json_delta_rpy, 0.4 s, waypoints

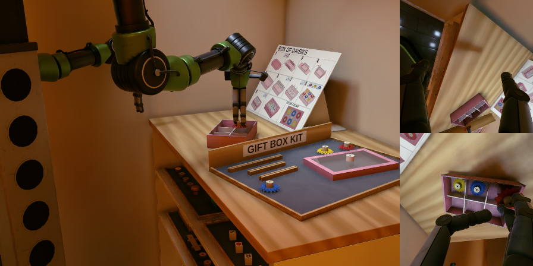R 576 -222 108, 25 13 -96, -85 -45 -28, 32, tips 0 27 115, 12 86 141, -12 66 147. L 573 130 109, 33 -17 -93, 88 -29 37, 126, tips 0 75 146, 12 -74 147, -12 -74 147. Base. Camera -574 -872 413, 78 55 -28, 57 -82 -3

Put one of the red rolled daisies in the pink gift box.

{"right": {"position": {"x": 7.4, "y": 7.6, "z": -15.8}, "rotation": {"roll": 0.0, "pitch": -0.4, "yaw": 0.1}, "thumb": {"thumb_x": 0.0, "thumb_y": 0.1, "thumb_z": -0.2}, "index": {"index_x": 0.0, "index_y": -5.5, "index_z": 3.0}, "middle": {"middle_x": 0.0, "middle_y": 6.2, "middle_z": -1.9}}, "left": {"position": {"x": -0.2, "y": -0.3, "z": 0.2}, "rotation": {"roll": -0.2, "pitch": 0.0, "yaw": 0.0}, "thumb": {"thumb_x": 0.0, "thumb_y": 0.0, "thumb_z": -0.8}, "index": {"index_x": 0.0, "index_y": 0.1, "index_z": 0.1}, "middle": {"middle_x": 0.0, "middle_y": 0.5, "middle_z": 0.2}}, "base": {"forward": 0.0, "left": -0.1, "turn_left": 0.0}}
